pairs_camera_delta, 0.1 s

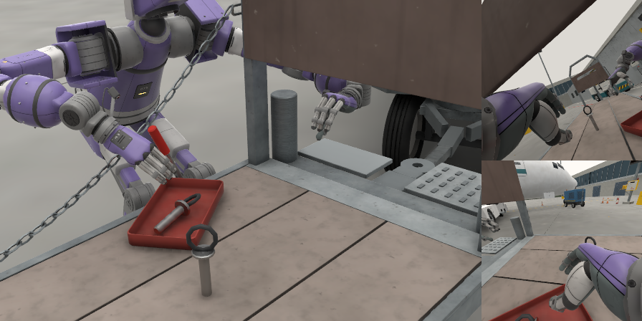R -181 14 1355, 53 55 65, 61 28 -74, 56, tips 15 11 124, 21 82 126, 4 82 125, -13 83 122. L 192 -75 1449, -45 84 -30, 25 45 86, 34, tips 15 -22 124, 21 -71 126, 4 -72 125, -12 -72 122. Camera 1280, -5 -91 -42

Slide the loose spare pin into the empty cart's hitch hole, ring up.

R: position x=-14 y=-4 z=-22 rotation rx=+0.3 ry=+8.5 rz=-2.4 grip=+1 thumb thumb_x=+0 thumb_y=+0 thumb_z=+0 index index_x=+0 index_y=+0 index_z=+0 middle middle_x=+0 middle_y=+0 middle_z=+0 ring ring_x=+0 ring_y=+0 ring_z=+0 | L: position x=+0 y=+0 z=+0 thumb thumb_x=+0 thumb_y=+0 thumb_z=+0 middle middle_x=+0 middle_y=-1 middle_z=+0
